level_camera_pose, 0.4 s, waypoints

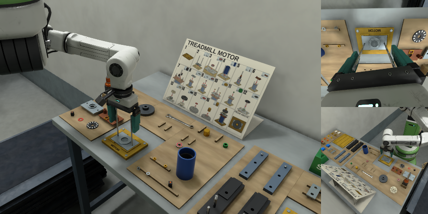R -110 593 797, 1 100 0, -84 0 54, 94. Base. Camera 686, 2 55 84, 100 -3 0
R473648449501600500416500554094 B500500500

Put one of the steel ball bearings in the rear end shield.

R476626449500600499417500556094
